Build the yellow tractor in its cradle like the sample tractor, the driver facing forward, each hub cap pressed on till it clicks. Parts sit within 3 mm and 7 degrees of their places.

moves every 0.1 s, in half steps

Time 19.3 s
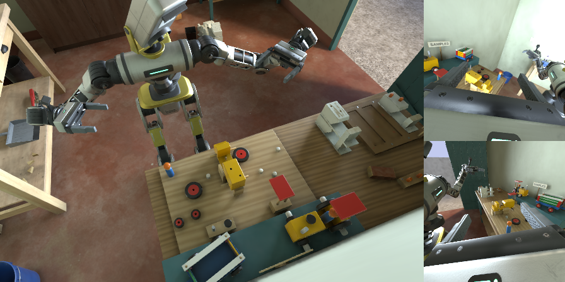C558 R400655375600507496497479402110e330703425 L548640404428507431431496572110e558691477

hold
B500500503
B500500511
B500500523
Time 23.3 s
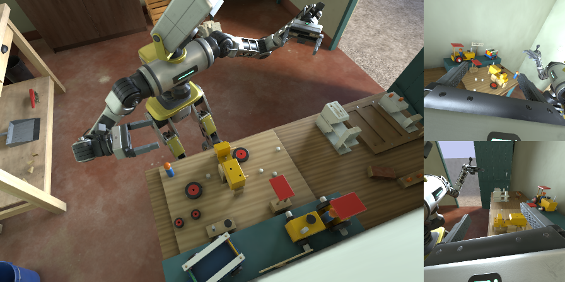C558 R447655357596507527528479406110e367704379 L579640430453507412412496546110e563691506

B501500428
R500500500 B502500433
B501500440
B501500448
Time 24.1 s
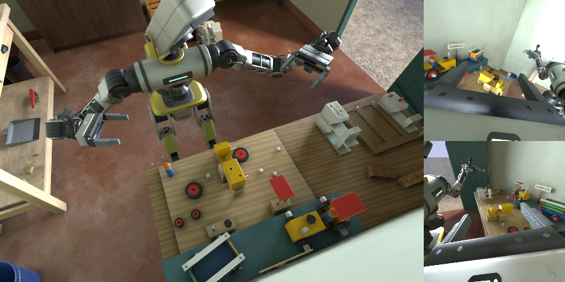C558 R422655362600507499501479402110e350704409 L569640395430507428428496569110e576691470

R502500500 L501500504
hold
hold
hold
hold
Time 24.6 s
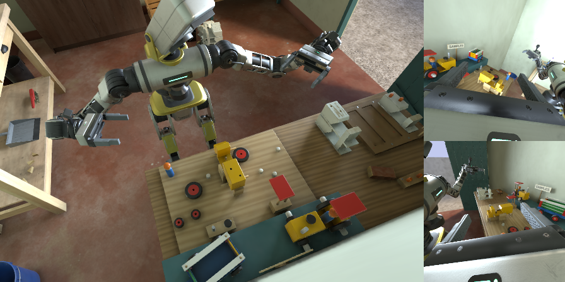C558 R422655362600507499501479402110e350704409 L569640396431507428428496569110e576691469

L491502496
L480508490
L466520484
L455536478502500500495
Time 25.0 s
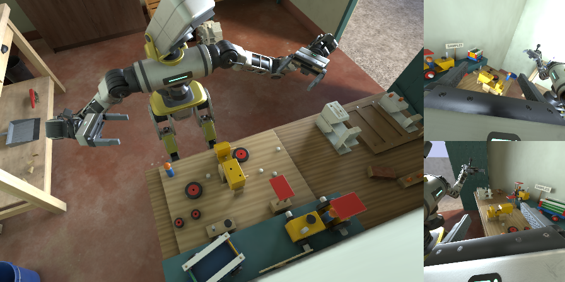C558 R422655362600507499501479402110e350704409 L565642394431507428428496569110e575694469

L448556471505498495500
L443572470509498492489
L444580472516496489500
L446584472523492483495
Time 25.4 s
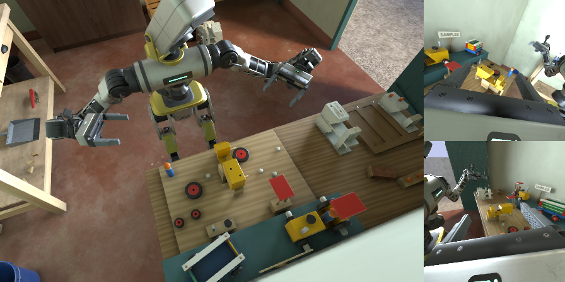C558 R422655362600507499501479402110e350704409 L553657387433516428426495568099e569701472

L448588473528490478500
L450590475530490476495
L454590474532490476500
L454590474532490476500
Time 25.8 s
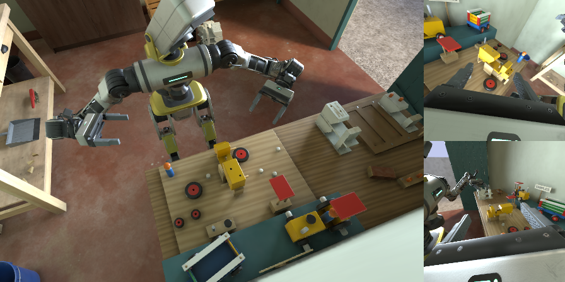C558 R422655362600507499501479402110e350703409 L541676381443543430420494560089e570697476

L457590476532490476500
L459588477530488476500
L466574480525490479500
L475560484521492484500
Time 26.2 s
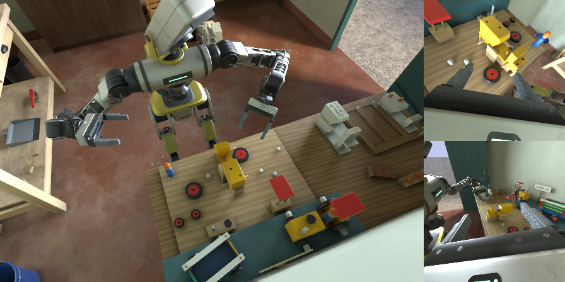C558 R422655362600507499501479402110e350703409 L532695376458567438415496553089e579683474

L483554487520492486500e519482452
L483558487517492485500e499540441
L479566484517492485500
L483558485516492487500
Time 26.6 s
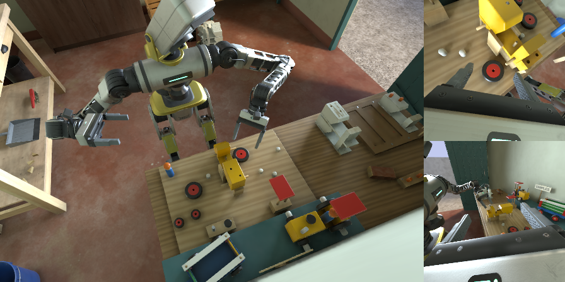C558 R422655362600507499501479402110e350704409 L528709373470579446412499547089e580686462

L490540490511494492500
L495522495505498495500
hold
L500502500
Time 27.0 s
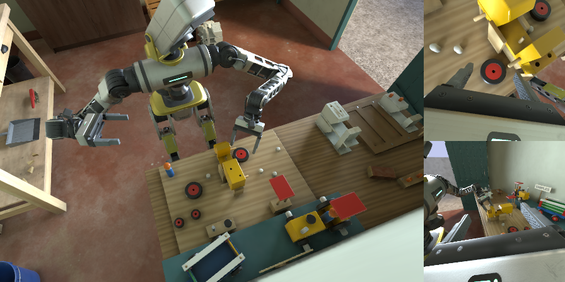C558 R422655362600507499501479402110e350704409 L526714372475583450411500545089e578692456

hold
hold
L500506498
L499516494
L496528491
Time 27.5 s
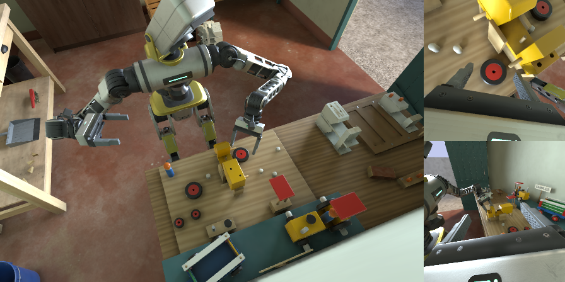C558 R422655362600507499501479402110e350704409 L526716371475583450411500545089e578692456

L495538487
L495538487
L496530491
L499520494
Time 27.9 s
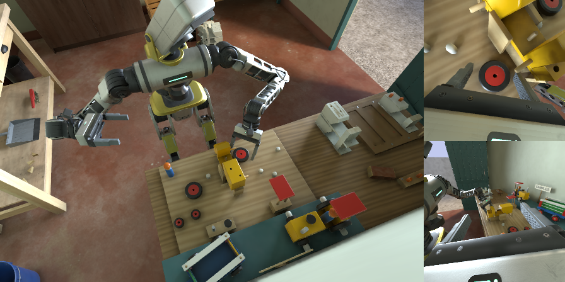C558 R422655362600507499501479402110e350704409 L525724369475583450411500545089e575696456

L499510496
hold
hold
L500500500500500500471
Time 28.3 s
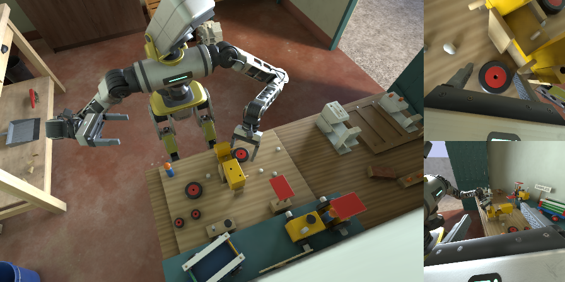C558 R422655362600507499501479402110e350704409 L525725368475583450411500545089e575697456

hold
hold
hold
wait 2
L501494508
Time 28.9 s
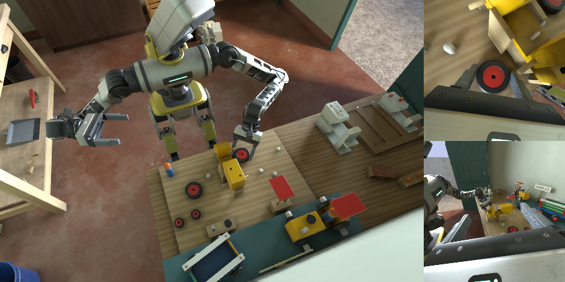C558 R422655362600507499501479402110e350704409 L525725368475583450411500545071e575697456

L503486516500498502500
L505476528503494506500
L505468538504490511500
L501468538508480523500
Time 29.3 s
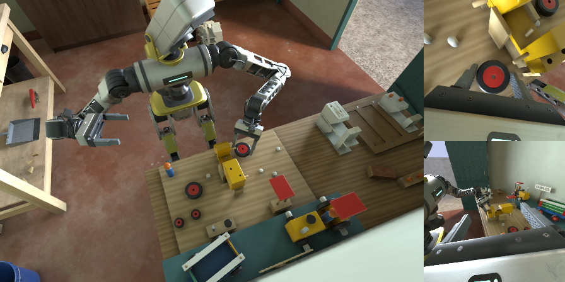C558 R422655362600507499501479402110e350704409 L526720374473582450409495541071e578692461

L498472533515468534500
L497478525521456545500
L497484517526448552500
L498488511529446556500
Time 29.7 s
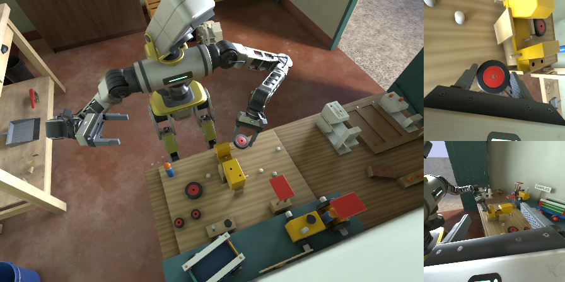C558 R422655362600507499501479402110e350704409 L525715380462579452408461508071e579686469

L497488507531448555500
L497488507535450555500
L499488504537450554500
L499486504539450554500
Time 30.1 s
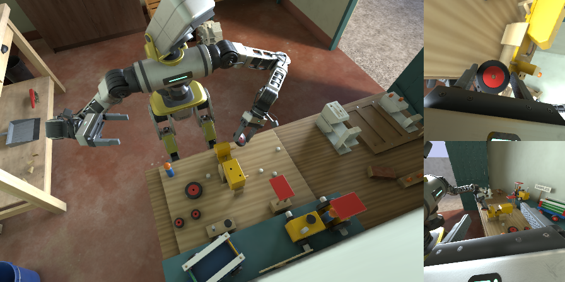C558 R422655362600507499501479402110e350704409 L525712381449573454438432462071e578687472

L500486502543452553500
L502490500546454552500
L501490496546456552500
L503492493548458550500
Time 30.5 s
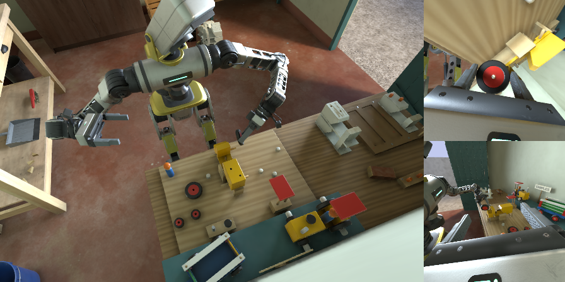C558 R422655362600507499501479402110e350704409 L525710381436564458486436424071e577688473

L504496489550462548500
L502502477547468542500e497520474
L500508467539474535500
L495512464525482524500
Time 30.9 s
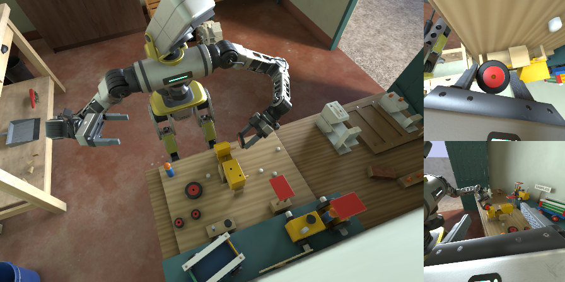C558 R422655362600507499501479402110e350703409 L526710376427556462524468408071e576692468

L491512465514490512500
L489508476507494505500
L492504487
L495500497
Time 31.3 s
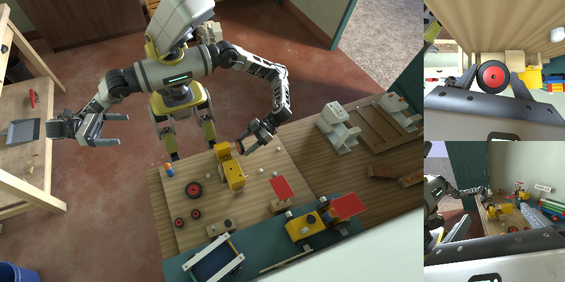C558 R422655362600507499501479402110e350703409 L524712371426555462530476408071e575696462

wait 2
L500500500
hold
L501502496498500502500
L501502494499500504500
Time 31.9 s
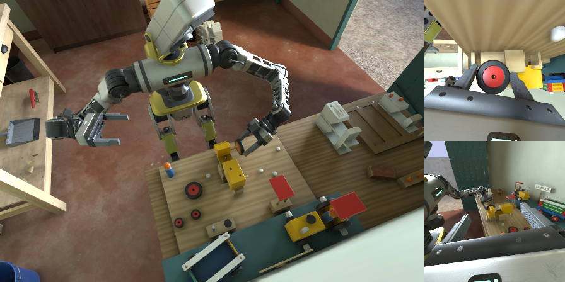C558 R422655362600507499501479402110e350703409 L523712370425554461530476408071e575696462

L499502494
L495500497
L493500497
L491500498
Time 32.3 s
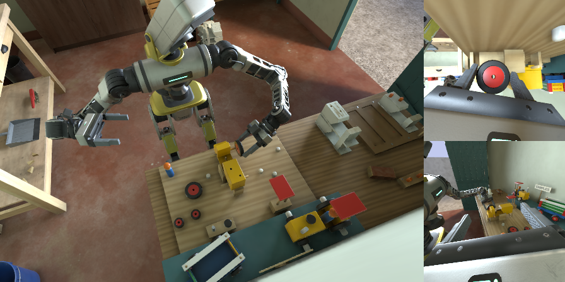C558 R422655362600507499501479402110e350703409 L523712370425553461531476408071e574697461

L491500498
L493500497
L489500496
L485500495
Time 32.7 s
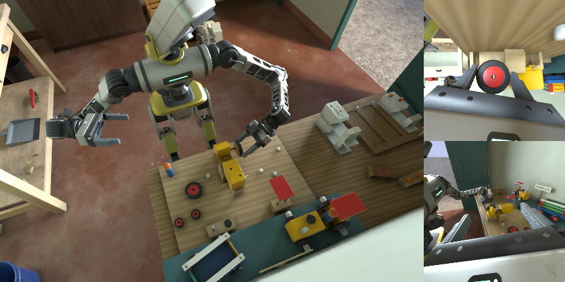C558 R422655362600507499501479402110e350703409 L522712369425553461530476408071e574697460

L500500500
hold
hold
hold
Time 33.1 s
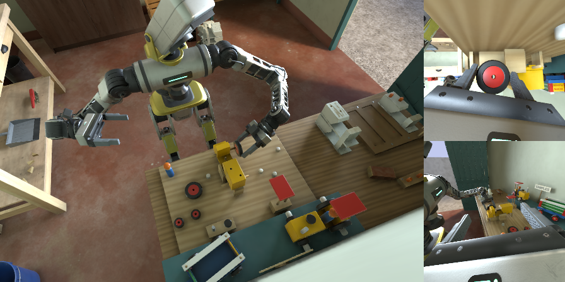C558 R422655362600507499501479402110e350703409 L522712369425553461531476408071e574697461

hold
hold
L502500500500498500500
L506500501500496500500
L507500503500496500500
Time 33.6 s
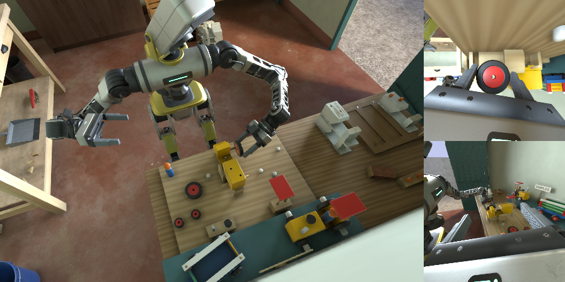C558 R422655362600507499501479402110e350703409 L522712369425553460532476408071e574697461

L503500506
L499502506
L497504507
L500504508
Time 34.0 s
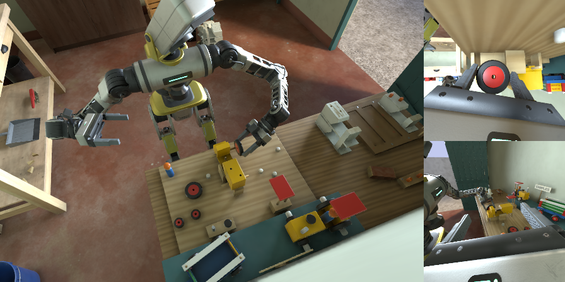C558 R422655362600507499501479402110e350703409 L522713371426553459533476409071e575696463

L500502508
L497502505
L492500500
L489500498
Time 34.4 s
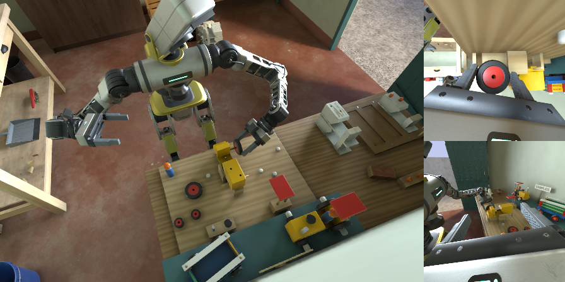C558 R422655362600507499501479402110e350703409 L521713372426553459533476409071e575696464

L489500498
L489500496
L489500496
L491500498
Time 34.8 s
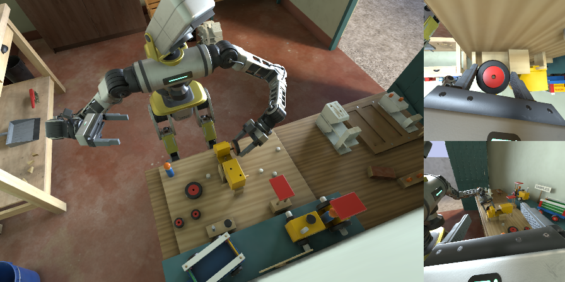C558 R422655362600507499501479402110e350703409 L519713371426553459533476409071e574697463

L491500498
L489500496
L489500496
L491500496
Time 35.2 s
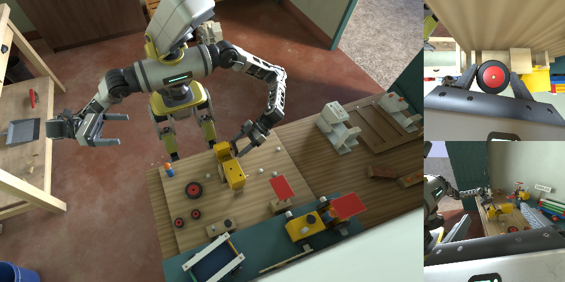C558 R422655362600507499501479402110e350703409 L517713370426553460533476409071e574698461

L491500498
L489500498
L489500496
L491500498
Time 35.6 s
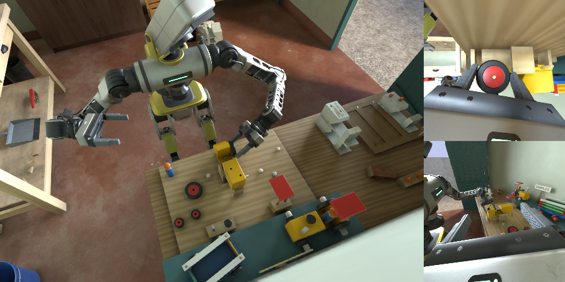C558 R422655362600507499501479402110e350703409 L515713369426553459533476409071e573699460

hold
hold
L500500500500500500510
L500500500500500500507
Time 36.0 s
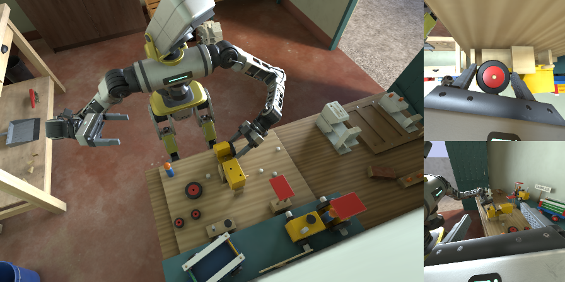C558 R422655362600507499501479402110e350703409 L514713369426553459533476409081e573699460

hold
hold
hold
L509498502
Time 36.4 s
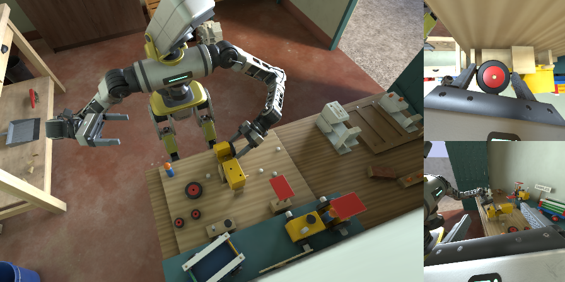C558 R422655362600507499501479402110e350703409 L514713369426553459533476409078e573699460

L517494505
L525480505
L527462503
L517442491
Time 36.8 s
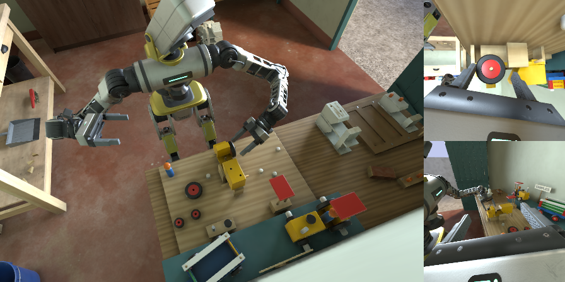C558 R422655362600507499501479402110e350703409 L520707370426553459533476409078e575695461

L500428478500500500497
L476426460495502497500
L455434445490506492495
L443446433483512483500
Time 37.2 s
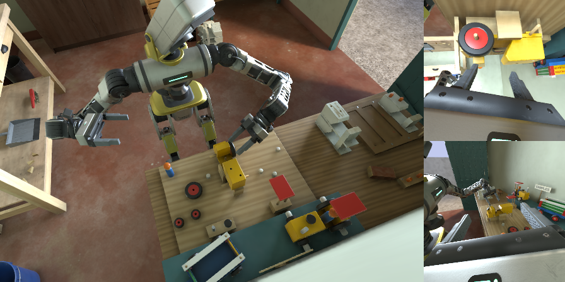C558 R422655362600507499501479402110e350704409 L513692360427555459528470409070e576694446

L436458429474518472495e470502375
L433470425464526462500
L431480424457532453495
L428488422454538448500
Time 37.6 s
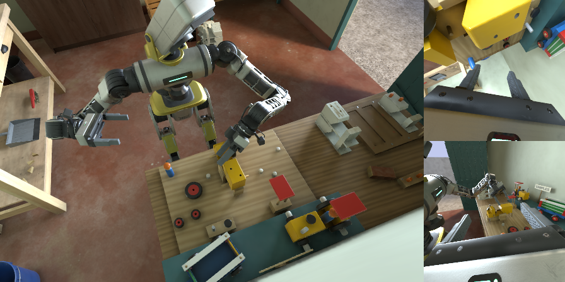C558 R422655362600507499501479402110e350704409 L498686344436564457495441419060e568692419

L428494422455540445496
L428502422457542445500
L429508424459546445500
L431518424463548444500
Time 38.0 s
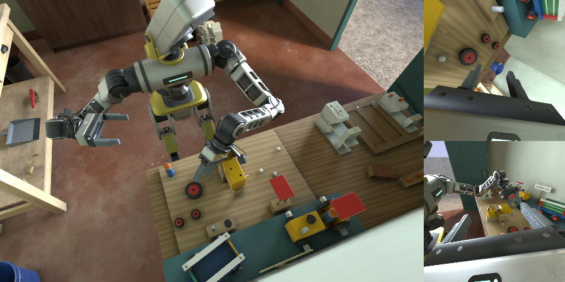C558 R422655362600507499501479402110e350704409 L482687327451574455445433450056e555682398

L431526425467550443500
L433536427469552443500
L438546430471552442497
L445560437475554444500
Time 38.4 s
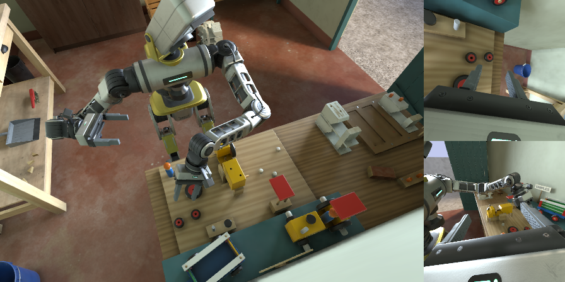C558 R422655362600507499501479402110e350704409 L467695311468582453409460493053e538672385

L453570446479554445500
L465576456484548450500
L476576468488540458500
L488560480492528471500
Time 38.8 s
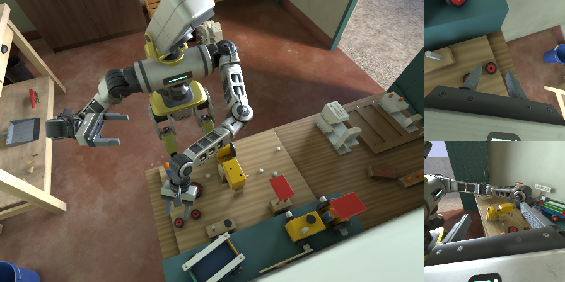C558 R422655362600507499501479402110e350704409 L460711303482586453404495528053e521669380

L494542489497518484500
L499524494499508494500
hold
hold
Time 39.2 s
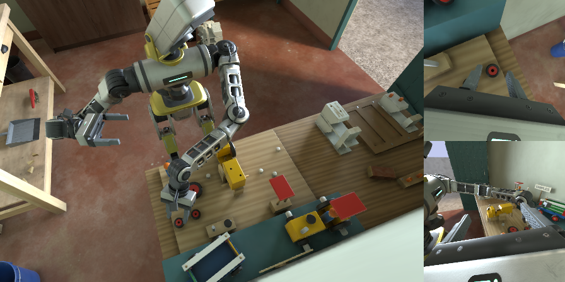C558 R422655362600507499501479402110e350704409 L460715301484587453406500533053e518671380

hold
L500510498
L499522496
L499534494
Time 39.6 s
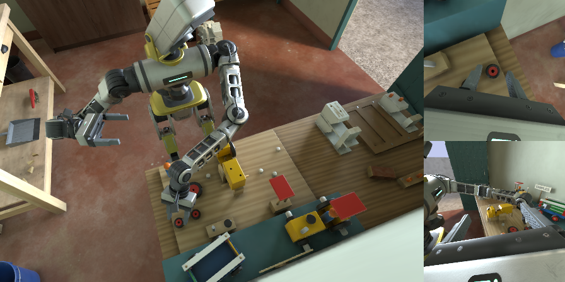C558 R422655362600507499501479402110e350704409 L460718301483587453405500533053e517672380

L498540490498500500500
L498538490
L499528494
L499516496
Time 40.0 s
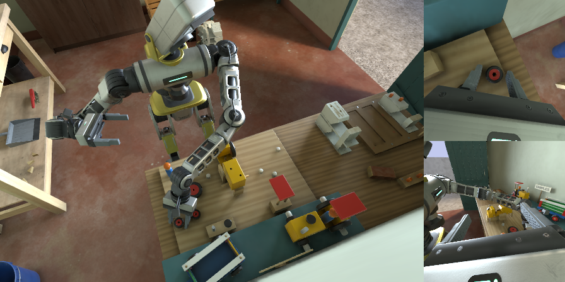C558 R422655362600507499501479402110e350704409 L460725299483586452405500533053e515675381

L500508498
hold
L500500500
L500500500500500500473
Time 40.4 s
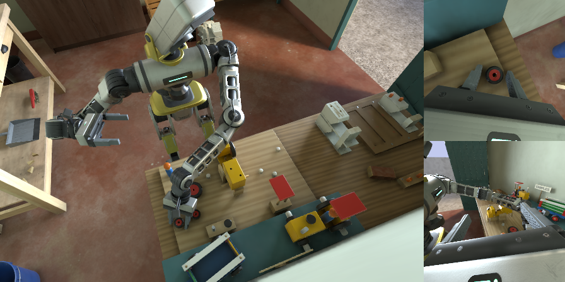C558 R422655362600507499501479402110e350704409 L460726299483586452405500533053e514675381

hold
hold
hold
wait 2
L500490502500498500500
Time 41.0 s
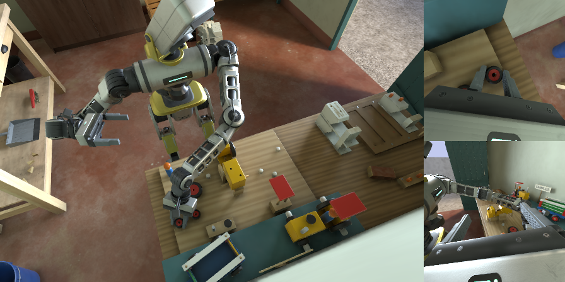C558 R422655362600507499501479402110e350704409 L460726299483586452405500533036e514675381

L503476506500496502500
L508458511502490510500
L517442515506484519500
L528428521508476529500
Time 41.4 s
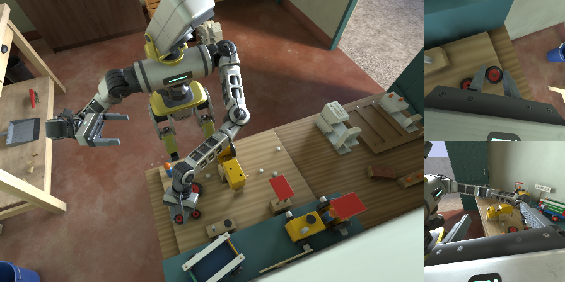C558 R422655362600507499501479402110e350704409 L462717301480586452404492525037e520673381

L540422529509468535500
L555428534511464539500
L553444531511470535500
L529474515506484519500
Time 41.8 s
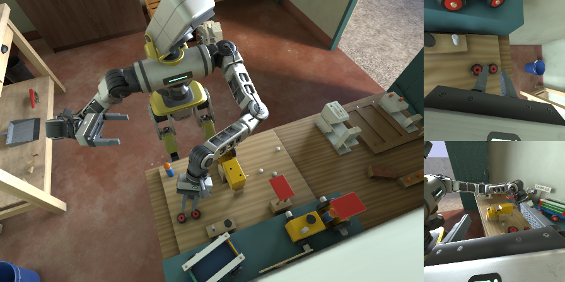C558 R422655362600507499501479402110e350704409 L472702308469582452406465501026e537673385

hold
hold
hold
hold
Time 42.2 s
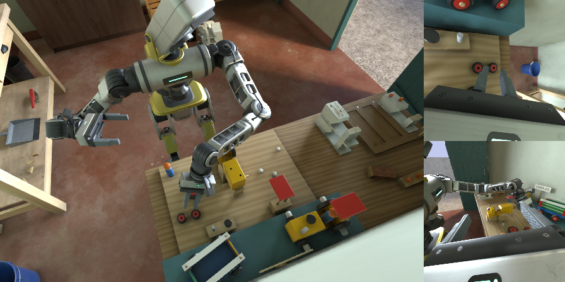C558 R422655362600507499501479402110e350704409 L473701308468582452407463498026e538673385

L492504500499506492500
L483508497495514485524
L473520495493522475500
L466536492491530465517
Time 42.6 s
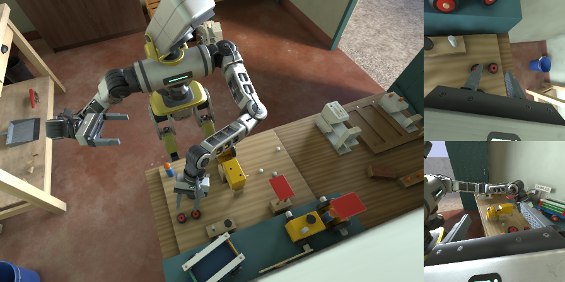C558 R422655362600507499501479402110e350704409 L468705307474584453403477512054e534672384

L464546491491532463500
L470548491492530467500
L480538494496520478500
L491526496498510488500
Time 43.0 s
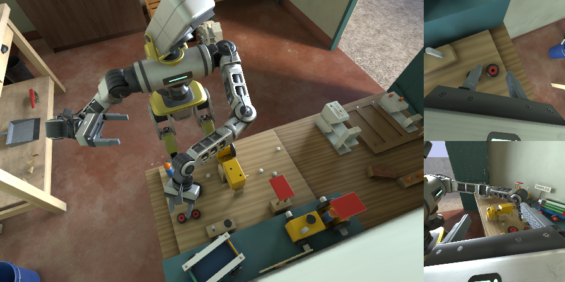C558 R422655362600507499501479402110e350704409 L463714305484586453405499531054e525671381

L498514498
L498504500500502498500
L500500500
hold
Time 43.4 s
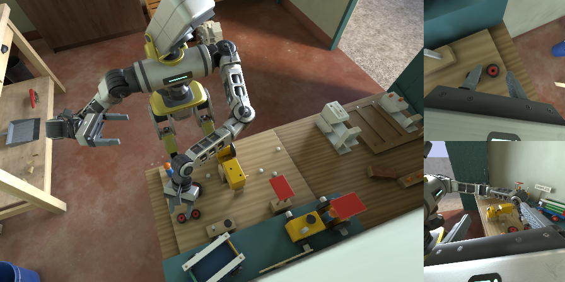C558 R422655362600507499501479402110e350704409 L462715305484587452405501532054e523671381

L502502498
L500510498
L497520496500500502500
L497532493
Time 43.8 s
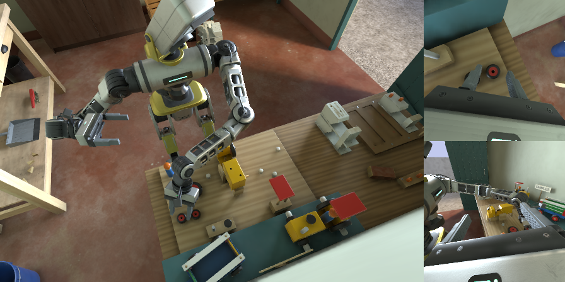C558 R422655362600507499501479402110e350704409 L462718305484587453405500532054e523672381

L498540490
L497538493
L497528494
L499516496
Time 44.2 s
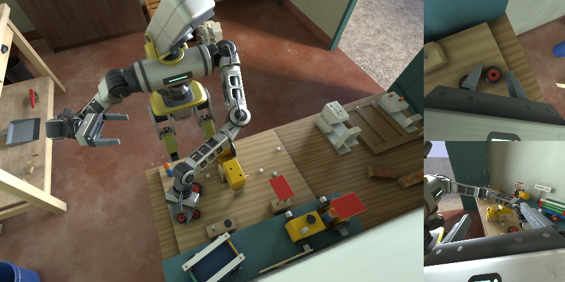C558 R422655362600507499501479402110e350704409 L462725303484587453405500532054e520676382

hold
L500502500
L498500500500500500472
hold
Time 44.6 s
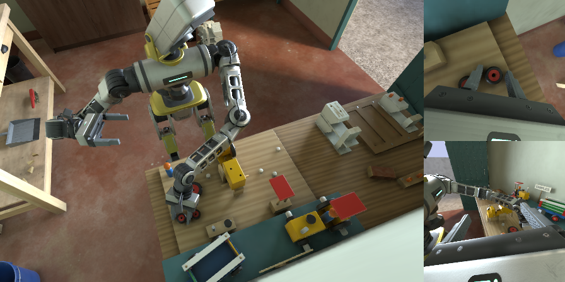C558 R422655362600507499501479402110e350704409 L462726303484586453405500532037e520676382

L500500500
hold
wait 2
L500490502500498502500
L503478506501496504500
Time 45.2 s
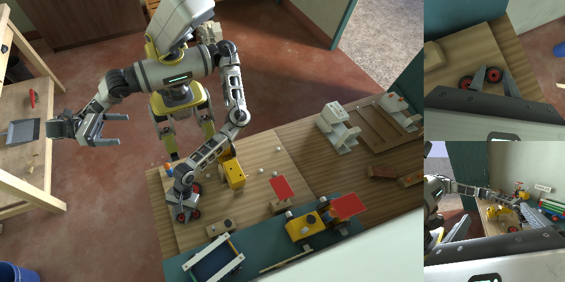C558 R422655362600507499501479402110e350704409 L462725303484586453405499531037e520676382

L510458510502490510500
L517442515503484518500
L526430520507476527500
L539424525509468535500
